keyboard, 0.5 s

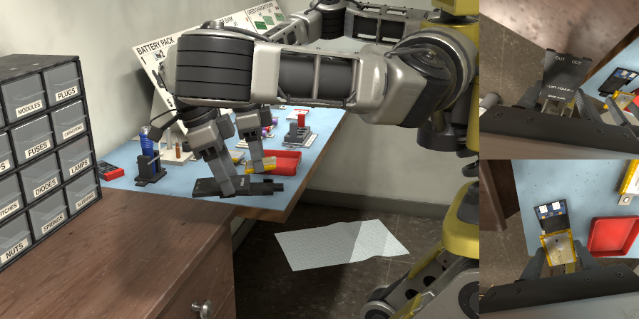R 23 420 1027, 17 99 -1, 7 0 100, 57. L -37 381 848, 34 94 -2, 6 0 100, 64. Base. Camera 488, -2 37 93, 100 5 0

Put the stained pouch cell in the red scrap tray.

R> d10 r18 w25 i1 e2 j2 x2 L> x10
